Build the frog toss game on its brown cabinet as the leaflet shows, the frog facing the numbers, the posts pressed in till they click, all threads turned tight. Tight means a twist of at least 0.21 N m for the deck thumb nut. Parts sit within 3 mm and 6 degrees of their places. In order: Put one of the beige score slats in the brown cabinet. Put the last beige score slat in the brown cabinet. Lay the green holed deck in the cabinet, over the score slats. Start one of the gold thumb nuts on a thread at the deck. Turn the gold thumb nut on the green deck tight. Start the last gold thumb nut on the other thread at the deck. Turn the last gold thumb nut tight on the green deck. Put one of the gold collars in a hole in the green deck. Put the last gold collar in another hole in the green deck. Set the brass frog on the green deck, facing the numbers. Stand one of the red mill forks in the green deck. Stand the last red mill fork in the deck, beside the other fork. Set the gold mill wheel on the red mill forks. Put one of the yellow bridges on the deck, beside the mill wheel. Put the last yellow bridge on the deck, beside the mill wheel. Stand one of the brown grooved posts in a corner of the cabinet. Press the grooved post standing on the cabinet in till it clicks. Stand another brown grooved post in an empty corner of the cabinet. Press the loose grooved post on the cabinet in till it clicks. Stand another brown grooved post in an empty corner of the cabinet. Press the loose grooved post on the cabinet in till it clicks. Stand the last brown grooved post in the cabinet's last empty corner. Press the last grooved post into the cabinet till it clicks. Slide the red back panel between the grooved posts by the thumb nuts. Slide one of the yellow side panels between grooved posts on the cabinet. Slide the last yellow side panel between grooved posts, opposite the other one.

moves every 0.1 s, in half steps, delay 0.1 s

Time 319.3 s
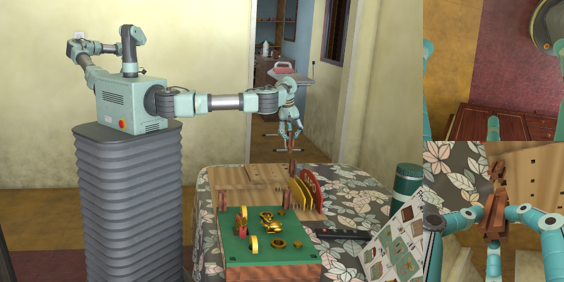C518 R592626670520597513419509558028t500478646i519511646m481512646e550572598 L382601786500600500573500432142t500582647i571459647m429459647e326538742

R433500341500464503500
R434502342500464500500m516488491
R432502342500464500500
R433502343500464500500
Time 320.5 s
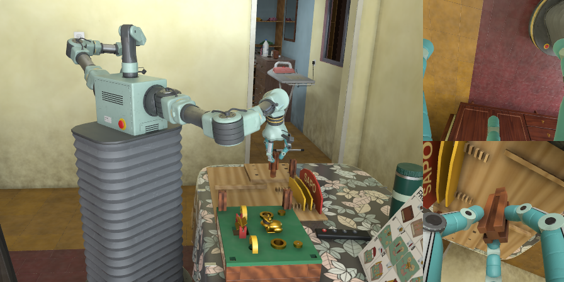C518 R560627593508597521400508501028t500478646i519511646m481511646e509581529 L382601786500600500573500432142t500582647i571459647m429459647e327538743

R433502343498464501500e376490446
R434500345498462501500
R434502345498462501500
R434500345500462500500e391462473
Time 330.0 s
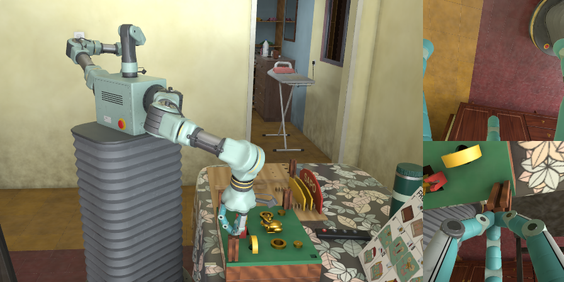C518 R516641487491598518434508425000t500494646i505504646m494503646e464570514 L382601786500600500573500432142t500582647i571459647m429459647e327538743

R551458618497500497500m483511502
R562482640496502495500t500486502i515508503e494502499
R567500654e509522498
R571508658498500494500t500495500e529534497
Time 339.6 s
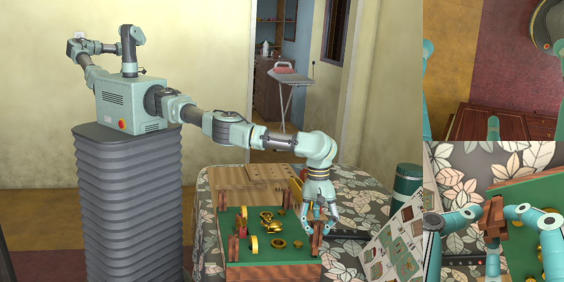C518 R576642490505599489425511566028t500477646i519510646m480511646e512581530 L382601786500600500573500432142t500582647i571459647m429459647e327538743

R498510504
R498510501
R497510500
R497510500
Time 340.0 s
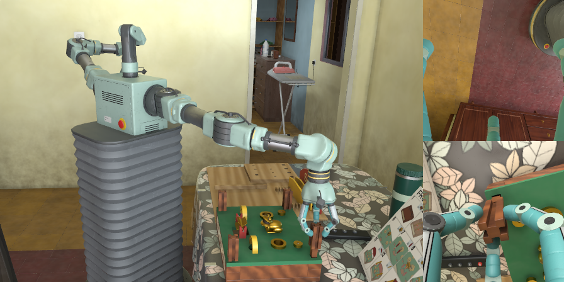C518 R576644490504599490425510566028t500477646i519510646m480511646e512581531 L382601786500600500573500432142t500582647i571459647m429459647e327538743

R497510500
R497510500
R497510500
R497510500
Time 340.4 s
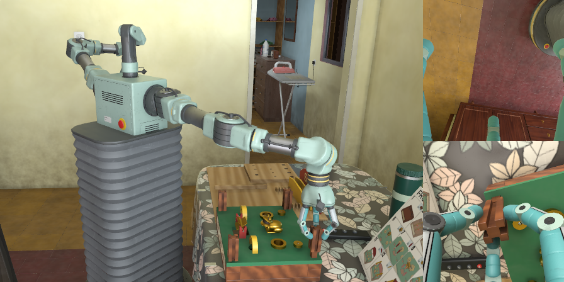C518 R576647490504599490425510566028t500477646i519510646m480511646e513582531 L382601786500600500573500432142t500582647i571459647m429459647e327538743

R497510500
R497510500
R497510500
R497510500
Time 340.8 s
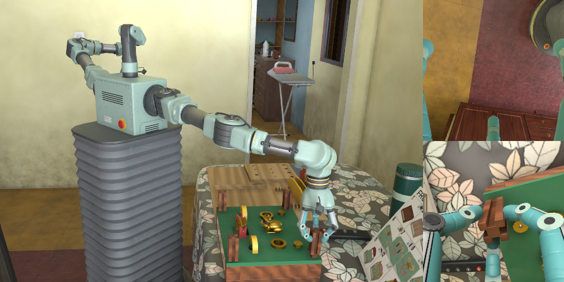C518 R576649490504599490425510566028t500477646i519510646m480511646e513583531 L382601786500600500573500432142t500582647i571459647m429459647e327538743

R497510500
R497510500
R497510500
hold
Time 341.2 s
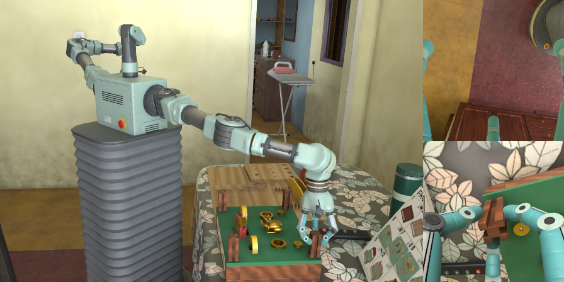C518 R576651490504599490425510566028t500477646i519510646m480511646e513584532 L382601786500600500573500432142t500582647i571459647m429459647e327538743

R497502500
R497496500
hold
hold
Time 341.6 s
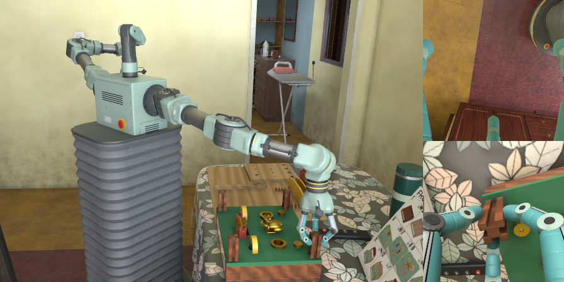C518 R576651490504599490425510566028t500477646i519510646m481510646e513585532 L382601786500600500573500432142t500582647i571459647m429459647e327538743

hold
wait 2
R497490500t500509497i492494496m508493496
R497480500t500501500i499499500m501499500
R497466500t500499500i501501500m499501500
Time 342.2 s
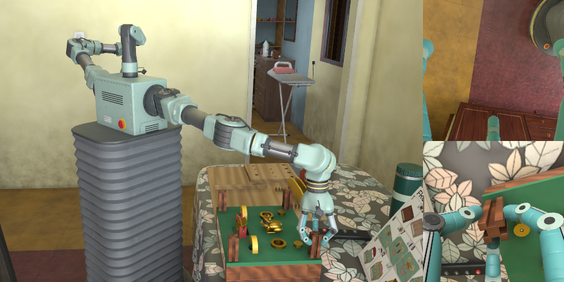C518 R576651490504599490425510566028t500477646i519510646m480510646e513585532 L382601786500600500573500432142t500582647i571459647m429459647e327538743

R497456500t500497500i502501500m498501500
R497452500i502501499
R496454501
R496468501i502501500m499501500
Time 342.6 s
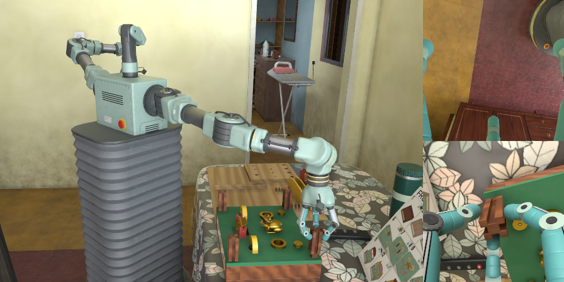C518 R576646490504599490425510566034t500474646i521511646m478512646e512582531 L382601786500600500573500432142t500582647i571459647m429459647e327538743

Ri502502501m498501500
Rt500499500i502502501m498502500
hold
Ri501501500
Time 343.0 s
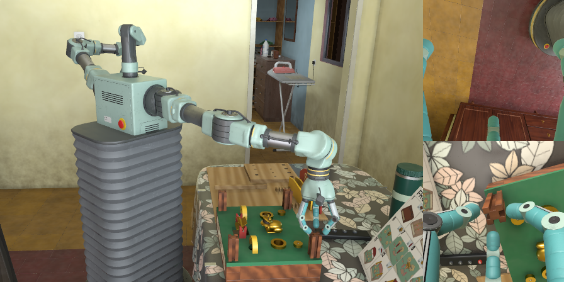C518 R576642490504599490425510566038t500473646i523513646m476513646e512580530 L382601786500600500573500432142t500582647i571459647m429459647e327538743

Ri501501500
R497496500t500504500i496498500m504498500
hold
Rt500504500
Rt500504500i496498500m504498500
Rt500504500i496498500
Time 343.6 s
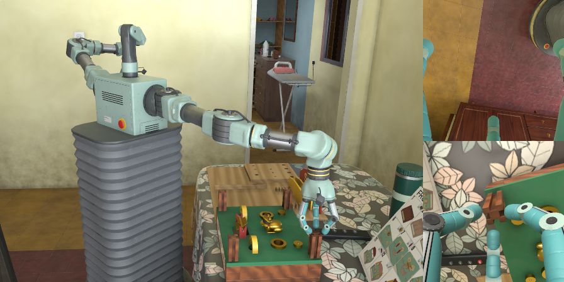C518 R576642490504599490425510566031t500476646i520512646m479512646e512580530 L382601786500600500573500432142t500582647i571459647m429459647e327538743

Rt500504500i496498500m503498500
Rt500504500i496498500m504498500
Rt500504500i496497500
Rt500504500i496497500m504498500
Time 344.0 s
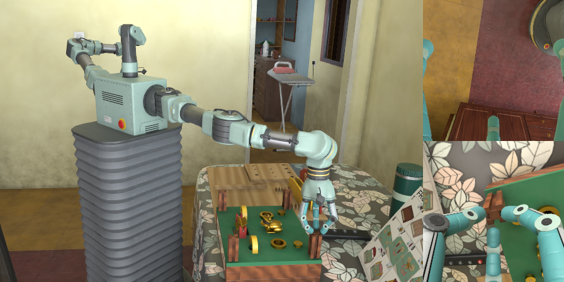C518 R576642490504599490425510566022t500481646i516509647m483510646e512580530 L382601786500600500573500432142t500582647i571459647m429459647e327538743

Rt500504500i496497500m504498500
Rt500504500i495498500m504498500
Rt500504500i495498500m504498500
Rt500504500i495498500m504497500
